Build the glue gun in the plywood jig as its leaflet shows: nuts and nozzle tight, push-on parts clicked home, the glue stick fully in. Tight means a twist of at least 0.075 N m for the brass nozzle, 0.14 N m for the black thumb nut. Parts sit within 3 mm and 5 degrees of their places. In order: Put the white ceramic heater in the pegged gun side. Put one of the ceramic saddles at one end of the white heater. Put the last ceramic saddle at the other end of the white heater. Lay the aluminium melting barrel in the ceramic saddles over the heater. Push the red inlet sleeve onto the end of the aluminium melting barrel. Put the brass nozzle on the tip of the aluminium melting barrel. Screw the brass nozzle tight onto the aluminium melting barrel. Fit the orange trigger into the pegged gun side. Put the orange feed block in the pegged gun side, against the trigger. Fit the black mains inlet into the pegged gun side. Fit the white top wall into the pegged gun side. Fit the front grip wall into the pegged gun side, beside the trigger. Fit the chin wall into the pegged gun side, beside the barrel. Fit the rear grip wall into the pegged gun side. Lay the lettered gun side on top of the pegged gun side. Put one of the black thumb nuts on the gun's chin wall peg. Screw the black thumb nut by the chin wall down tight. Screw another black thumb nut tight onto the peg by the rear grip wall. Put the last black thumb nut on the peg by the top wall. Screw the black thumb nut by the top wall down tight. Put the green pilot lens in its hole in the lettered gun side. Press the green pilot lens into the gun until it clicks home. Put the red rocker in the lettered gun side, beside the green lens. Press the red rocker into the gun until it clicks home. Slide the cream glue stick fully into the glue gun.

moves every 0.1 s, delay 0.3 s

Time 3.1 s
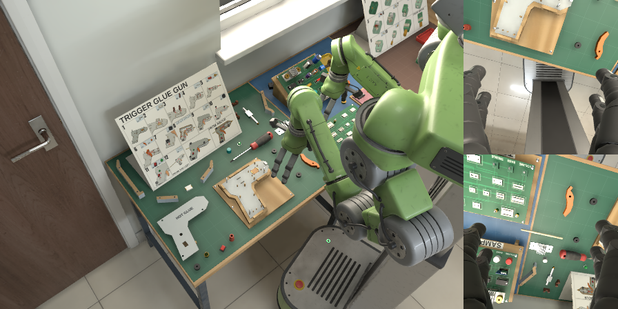C555 R579759482500600500440500420126t518426647i518574647m482574647r482426647e638720438 L543751422500600500560500580126t518574647i518426647m482426647r482574647e574714357

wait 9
R501500502501500500500 L498500499500500501500t500499500i500501500m500501500r500499500
R506499513505500498500t500506500i500494500m500494500r500506500 L486499496499500505500t500494500i500506500m500506500r500494500
R511498526510500497500t500512500i500489500m500489500r500511500 L472498492498501510500t500489500i500512500m500512500r500488500
R517496538515499495500t500511500i500489500m500489500r500511500 L458496487497502515500t500489500i500511500m500511500r500489500
R522493546519499493500t500509499i500490499m500490499r500510499 L448493483495502519500t500491500i500511500m500511500r500489500
R527487554523498490500t500506500i500489500m500489500r500511500 L439488478493502523500t500494500i500511500m500511500r500489500
R524486545520498491500t500505500i500489500m500489500r500511500 L438484476492503525500t500495500i500511500m500511500r500489500
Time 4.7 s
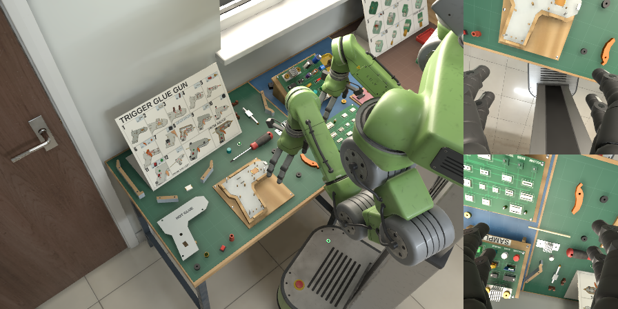C555 R582758489503600509440509420113t518436647i518565647m482565647r482435647e637721438 L534750420491600498560507579113t518565647i518436647m482436647r482564647e575714357

R513491523t500505500i500488500m500488500r500512500 L459487483494502517500t500495500i500511500m500511500r500489500
R504497506504500498500t500507500i500489500m500489500r500511500 Lt500493499i500511496m500511496r500489496e497518504
Rt500508500i500489500m500489500r500511500 L498498498t500492500i500511492m500511492r500489492
Rt500508500i500488500m500488500r500512500 Lt500491500i500512486m500512486r500488486e498515503
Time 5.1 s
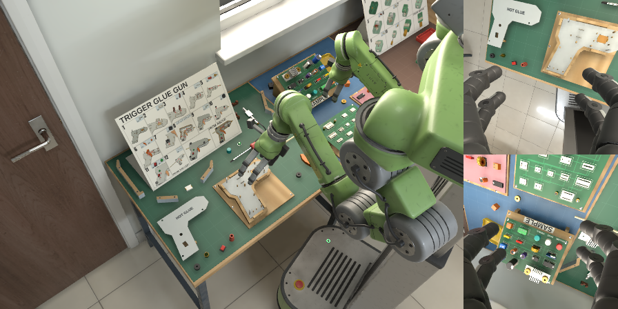C555 R591754508512593533444534424094t518443647i518553647m482553647r482447647e636722438 L512746412464593491558529576094t518557647i518447647m482447647r482553647e575716358

Rt500509500i500488500m500488500r500512500 L501500500500501501500t500491497i500512488m500512488r500488488
Rt500509500i500488500m500488500r500512500 L501500500t500491492i500511492m500511492r500489492
Rt500509500i500488500m500488500r500512500 Lt500491489i500510497m500510497r500490497
Rt500511500i500487500m500487500r500513500 Lt500489488i500506499m500506499r500494499
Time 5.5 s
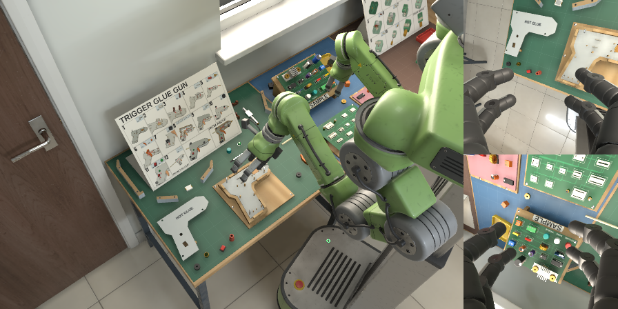C555 R592753510514592537445538426071t518453647i518539647m482539647r482461647e636723438 L508744410459590489556535575068t518547647i518463638m482463638r482537638e575717359

Rt500512500i500493500m500493500r500507500 Lt500490492i500505500m500505500r500495500
Rt500512500i500494500m500494500r500506500 Lt500492496i500504500m500504500r500496500
R501499499t500512500i500496500m500496500r500504500 Lt500494499
Rt500504499i500492498m500492498r500508498 Lt500495500
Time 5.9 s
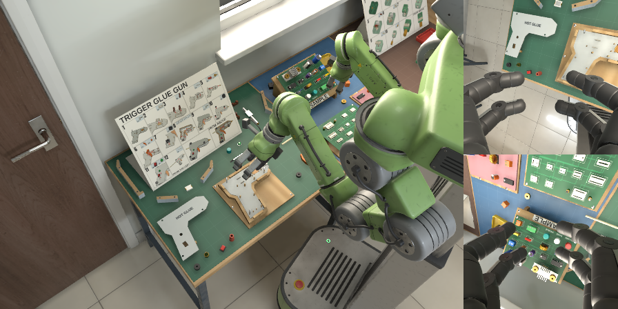C555 R592753510514592537445538426040t518467647i518523647m482523647r482477647e636723438 L508744410458590489557535575040t518532633i518476631m482476631r482524631e575717359

Rt500512496i500479492m500479492r500521492 Lt500496499
R500500499t500502500i500499500m500499500r500501500 Lt500495498i500504498m500504498r500496498
Rt500508498i500494498m500494498r500506498 Lt500498500i500499500m500499500r500501500
R500497507503499498500t500498502i500511504m500510504r500490504 L493498497499500503500i500499500m500499500r500501500
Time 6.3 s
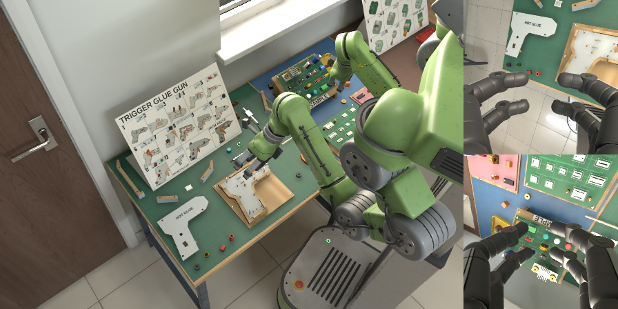C555 R592753510514592537445538426021t518479646i518515646m482515646r482485646e636723438 L508744410458590489557535575028t518524631i518479631m482479631r482521631e575717359

R501493520508496495500m500508502r500492502 L480494493496500507500
R501487533514493492500i500508502 L465489489493501511500
R499480544519491489500 L455484485490502515500
R496471551523489486500 L447477481487503519500
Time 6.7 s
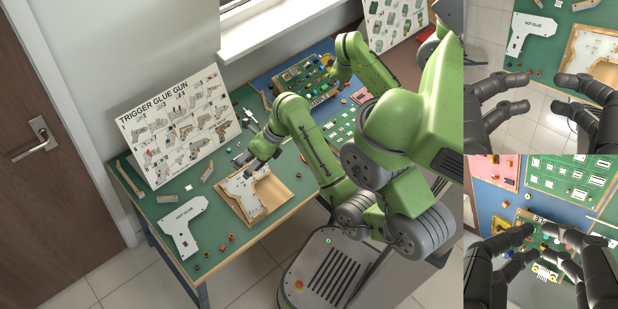C555 R592753511515591538446540426009t518485645i518510644m482510644r482490644e636723438 L507744410457590489556536574025t518521631i518480630m482480630r482520630e575718359

R492461555527487483500e487504512 L440469477483504522500
R486453554530485481500 L438461475480505523500
R480446550532483480500 L439454476477506524500
R474441543532482480500 L443447480474508525500
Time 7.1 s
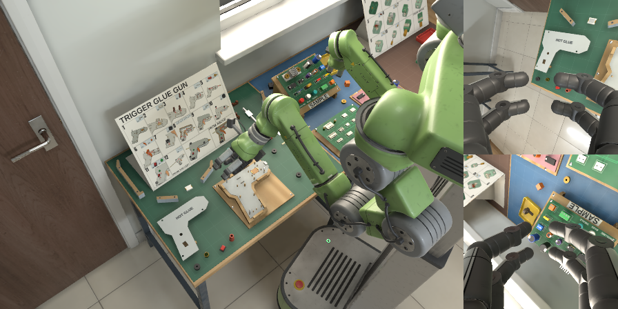C555 R592743532522573565466568435020t518482647i518518646m482518646r482482646e630725444 L485736402437574477547560565026t518521631i518479630m482479630r482521630e571720364

R468439534532481479500 L447442485471510526500
R461438524531480479500 L454437494468512526500
R456438515531479478500 L460433504465514526500
R451441504531478477500 L469434517462516525500
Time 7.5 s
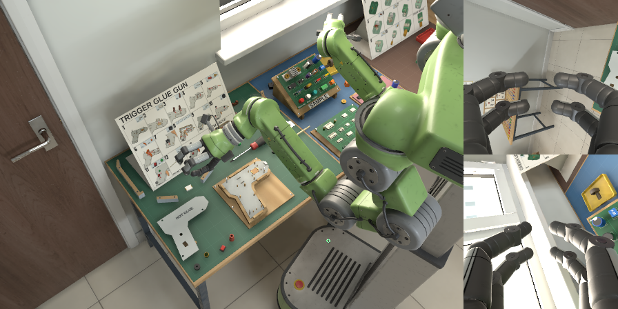C555 R582719553519532593502594467020t518482647i518518646m482518646r482482646e625728448 L459715393415540464527590535026t518521631i518479630m482479630r482521630e565722369

R446445494531478476500 L479438530461518524500
R442452483530477475500 L491446543460519523500
R440460474529476474500 L501454553460520522500
R440471465528475473500 L511466562461522520500e500502499
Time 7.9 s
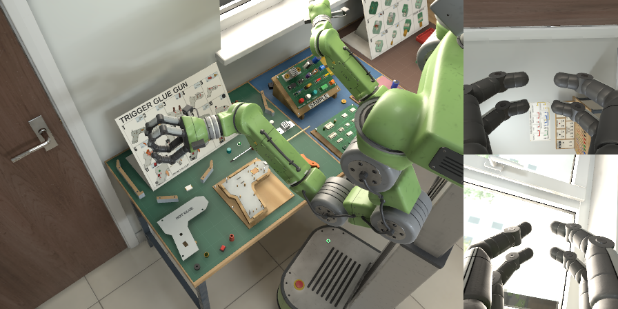C555 R565696558497493600532594507020t518482647i518518646m482518646r482482646e622729450 L444691395404497471500599490026t518521631i518479630m482479630r482521630e562723371

R440482457526473473500 L521477568464525518500
R442495450525472473500 L529489571465527517500
R447504444524472474500 L536500570466527517500
R453514441524473474500 L542512566466527516500e502495498
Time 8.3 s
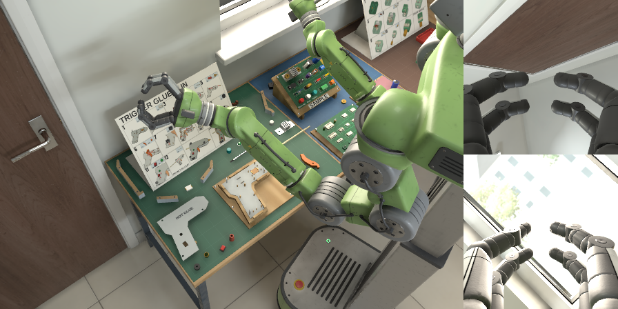C555 R536678546453462580553560560020t518482647i518518646m482518646r482482646e622727450 L444670421409461516460570441026t518521631i518479630m482479630r482521630e561722371

R460524441524474472500e502486499 L546523561465527515500e498505501
R467538445525476469500e500498501 L544538553462525515500e497506501
R476551453526479466500e499500502 L542546542460521517500e497502501
R487560462526482464500e498502502 L538554529459519518500e497504501
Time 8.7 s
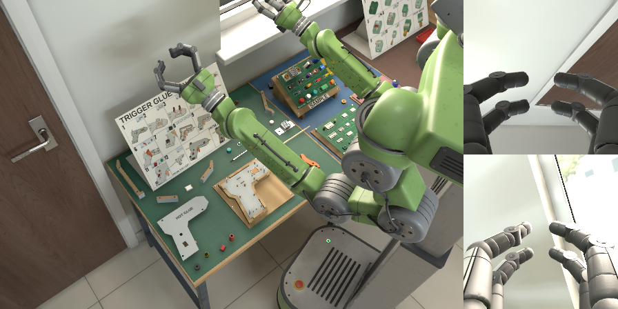C555 R515679526420464548542522588020t518482647i518518646m482518646r482482646e624720449 L457669447430460559429532437026t518521631i518479630m482479630r482521630e562718370

R498566470524484463500 L534561517458518518500
R507566479521487465500 L529562506460516516500
R514559487518489468500 L523557498464514513500
R514543493513492476500 L516550492470511509500
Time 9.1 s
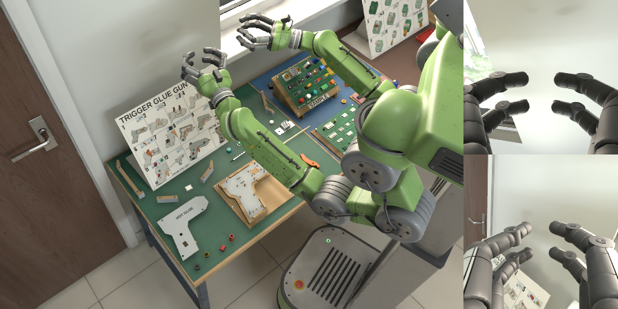C555 R504699505401496513514474595020t518482647i518518646m482518646r482482646e624720449 L474689467458490590411483457026t518521631i518479630m482479630r482521630e562720370

R508521497 L510538489476508506500
L506533487478507504500
R501499499500500499500 L506537485476507504500
L506544483472509505500
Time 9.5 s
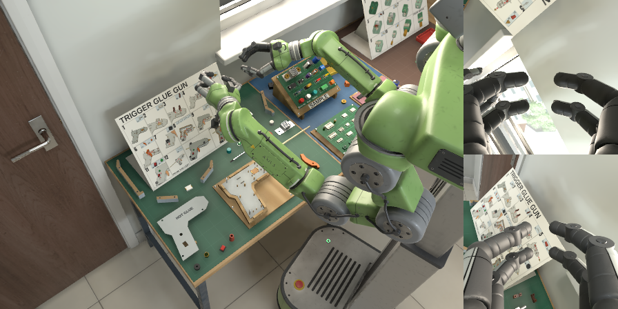C555 R508726498407538502481450584020t518482647i518518646m482518646r482482646e624718449 L485716466475534591413451494026t518521631i518479630m482479630r482521630e562720370

L507550481469512505500
L507555479467514503500
L507558478466516502500
L507557479467517501500
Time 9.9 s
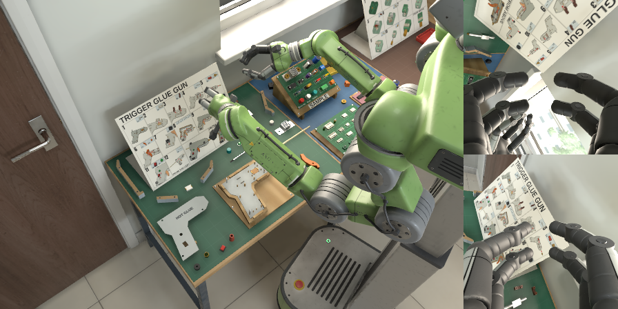C555 R508726498408539502481450584020t518482647i518518646m482518646r482482646e624718449 L487734460481563575418448523026t518521631i518479630m482479630r482521630e559718372

L507555480468517500500
L507551481471516498500
L507544484476515497500
L506536486480513497500
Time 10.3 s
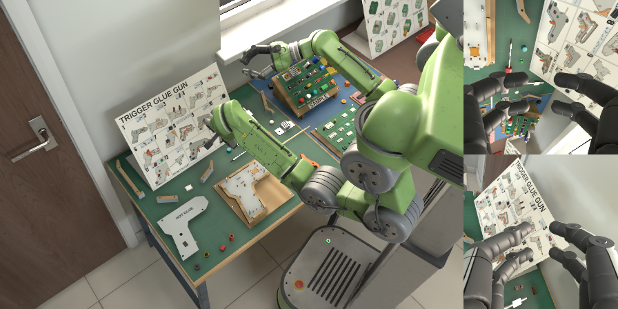C555 R508726498408539502481450584020t518482647i518518646m482518646r482482646e624718449 L490759450493591541429466562026t518521631i518479630m482479630r482521630e553717379

L504529489484510497500
L503519492489507498500
L502508496
hold
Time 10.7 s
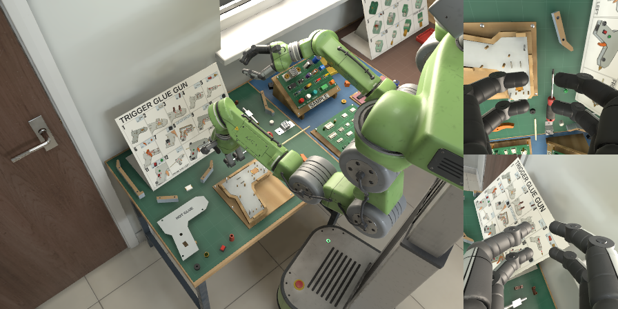C555 R508726498408539502481450584020t518482647i518518646m482518646r482482646e624718449 L492776443502599513442491581026t518521631i518479630m482479630r482521630e549717384

hold
L501499500
hold
L501500500
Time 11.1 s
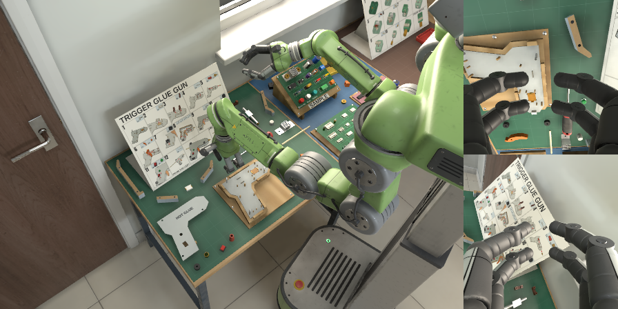C555 R508726498408539502481450584020t518482647i518518646m482518646r482482646e624718449 L493781441504600502447500585026t518521631i518479630m482479630r482521630e547718387

L501500500
hold
hold
B504502500
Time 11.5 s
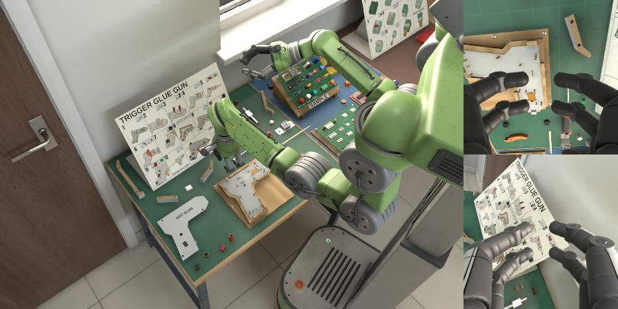C555 R508726498408539502481450584020t518482647i518518646m482518646r482482646e624718449 L493781441504600503447500585026t518521631i518479630m482479630r482521630e547718387

B514508500
B527516501
R495502500 B538523501
B543526501
B541525501
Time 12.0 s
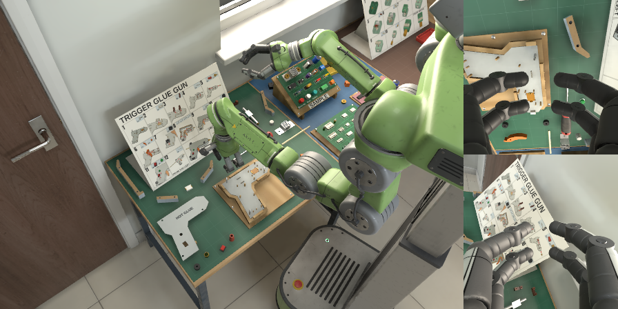C555 R507725499408539502481450584020t518482647i518518646m482518646r482482646e621718449 L492780442504600503447500585026t518521631i518479630m482479630r482521630e544718387

B532520501
B519512501
hold
hold
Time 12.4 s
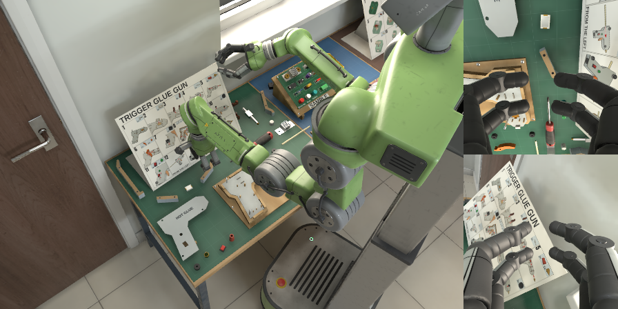C555 R482727501408540502480450584020t518482647i518518646m482518646r482482646e598718451 L468782444505600503447501585026t518521631i518479630m482479630r482521630e521718389

hold
hold
hold
hold
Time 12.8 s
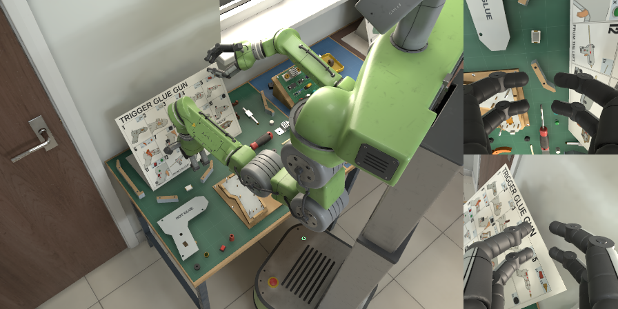C555 R481726500408539502480450584020t518482647i518518646m482518646r482482646e597718451 L466781443504600503447500585026t518521631i518479630m482479630r482521630e520718389

hold
hold
hold
hold
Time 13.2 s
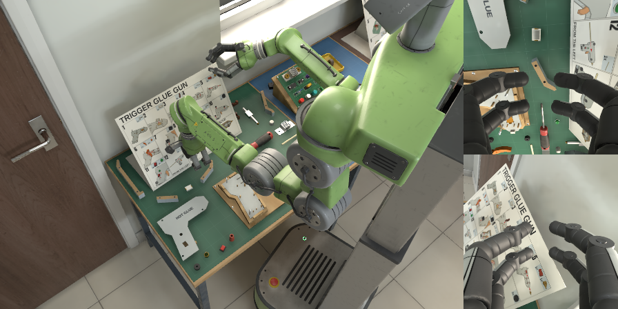C555 R480726501408539502480450584020t518482647i518518646m482518646r482482646e596718451 L465781444505600503447500585026t518521631i518479630m482479630r482521630e520718389

L499511498
L495524495
L494535493
L494538491
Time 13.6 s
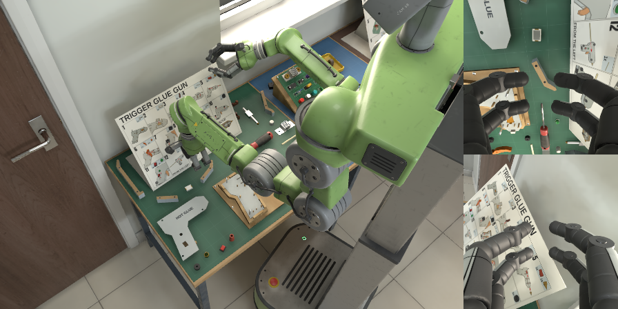C555 R481726500408539502480450584020t518482647i518518646m482518646r482482646e597718451 L466781443504600503447500585026t518521631i518479630m482479630r482521630e520718389

L495539491
L496536492
L496531493
L497525494
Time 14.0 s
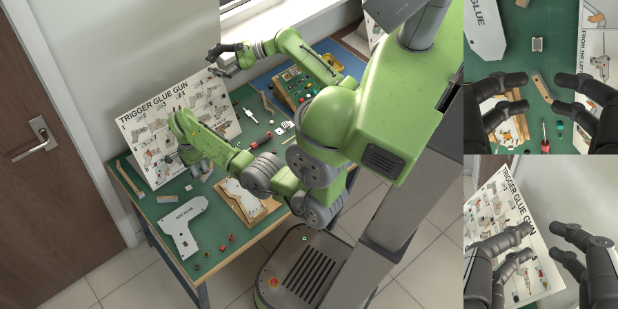C555 R481726501408539502480450584020t518482647i518518646m482518646r482482646e597718451 L463796441505600502447501585026t518521631i518479630m482479630r482521630e518724389

L498514497
hold
L501499499
hold
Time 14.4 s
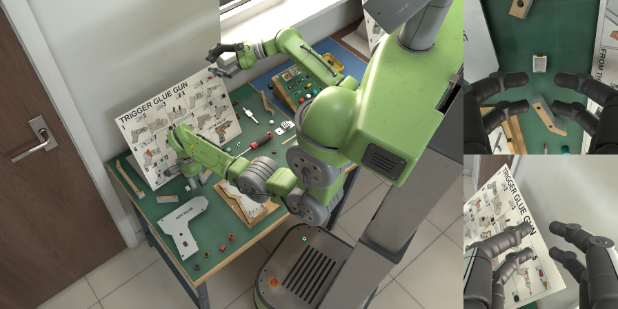C555 R481726501408539502480450584020t518482647i518518646m482518646r482482646e597718451 L461808438505600502447501585026t518521631i518479630m482479630r482521630e516727389

L501500499
L500505500500501500500
L500511500
L500513499
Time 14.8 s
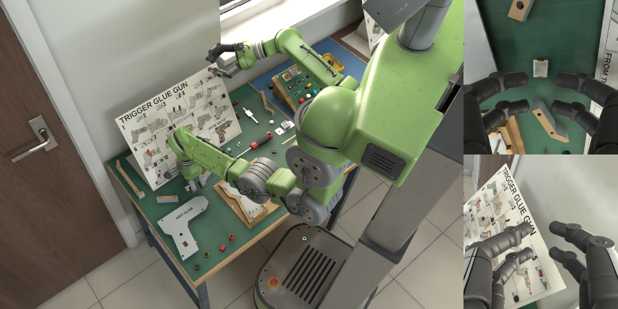C555 R481726501408539502480450584020t518482647i518518646m482518646r482482646e597718451 L461808438504600503447500585026t518521631i518479630m482479630r482521630e517727389

L501511499
L501506500
hold
L501500499
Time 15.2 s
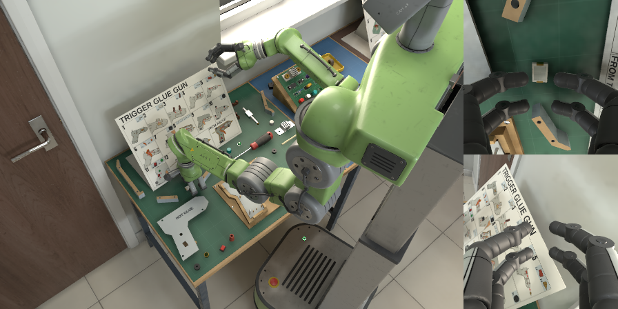C555 R481726501408539502480450584020t518482647i518518646m482518646r482482646e597718451 L461813438505600502448500585026t518521631i518479630m482479630r482521630e516728390

Lt500497499i500502500m500502500r500498500
Lt500491499i500508500m500508500r500492500
Lt500499500i500501500m500501500r500499500
Lt500498499i500504498m500504498r500496498
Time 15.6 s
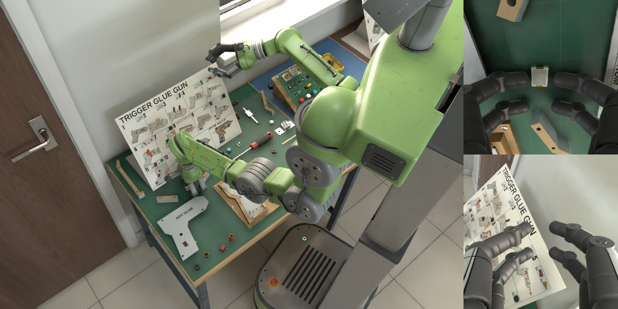C555 R481726501408539502480450584020t518482647i518518646m482518646r482482646e597718451 L461814438505600503448500585026t518521631i518479630m482479630r482521630e516729390

Lt500499500i500504500m500504500r500496500
hold
Lt500500501i500501501m500504501r500496501
Lm500501500r500499500
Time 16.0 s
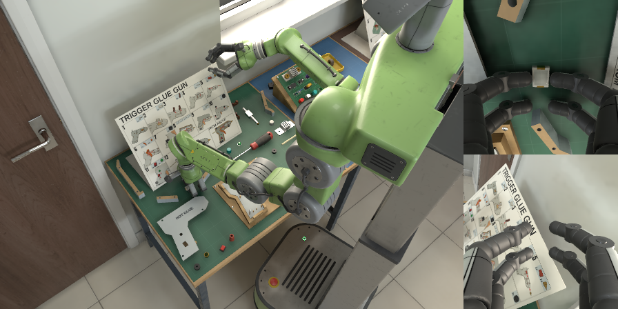C555 R481726501408539502480450584020t518482647i518518646m482518646r482482646e597718451 L461814438505600503448500585018t518517630i518483630m482483630r482517630e516729390

Lt500498499i500505498m500503498r500497498
Lt500497498i500505497
Lt500496498i500506497m500504498r500496498
Li500506498
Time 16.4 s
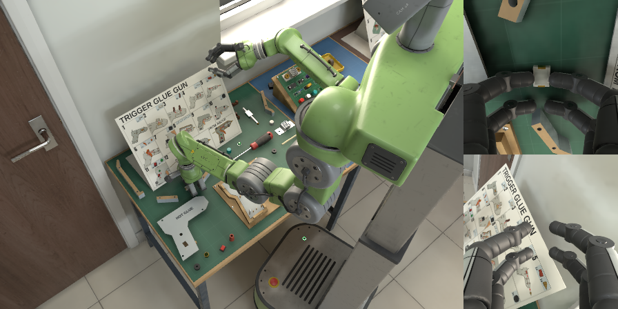C555 R481726501408539502480450584020t518482647i518518646m482518646r482482646e597718451 L461814438504600503448500585014t518516631i518486630m482488630r482512630e516728390

hold
hold
hold
hold
hold
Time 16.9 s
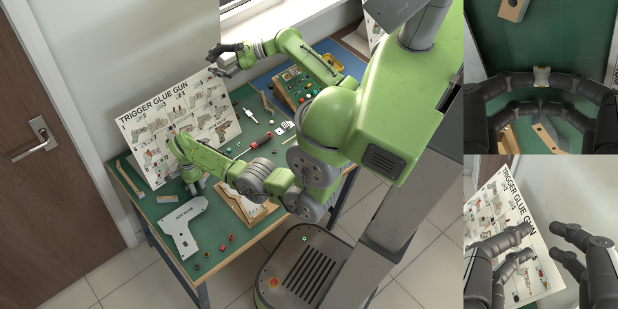C555 R481726501408539502480450584020t518482647i518518646m482518646r482482646e597718451 L461814438504600503448500585013t518515630i518486630m482492628r482508628e516728390

hold
L500487500
L501473500
L506461501t500495498i500507497m500502500r500498500
L515458502500499500500
L532462507500498500500t500493497i500509496m500503499r500497499
L549471512500497499500t500492497i500510495m500504498r500496498
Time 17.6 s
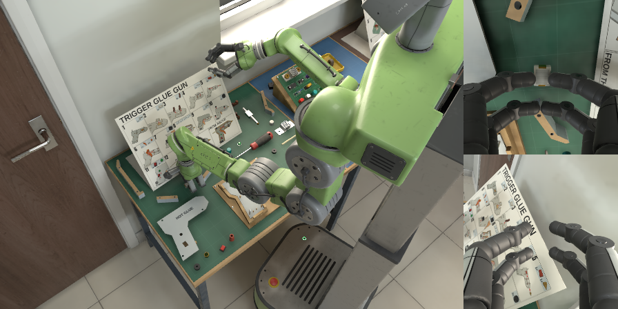C555 R481726501408539502480450584020t518482647i518518646m482518646r482482646e597718451 L461807438504600503448500585012t518515630i518487631m482492628r482508628e517727389

L559483514500497499500t500492496i500512494m500505497r500495497
L563492515500497499500
L565497515500497499500
L565498515500497499500i500511495m500503499r500497499
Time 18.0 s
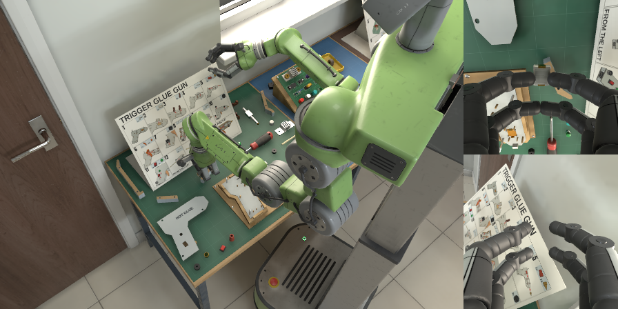C555 R481726501408539502480450584020t518482647i518518646m482518646r482482646e597718451 L479792442503600504444499583012t518514631i518486631m482494628r482506628e529724383

L563502515500497499500t500493496
L559506514500497498500i500510495
L547516511500497498500m500502499r500498499
L534525508t500494496
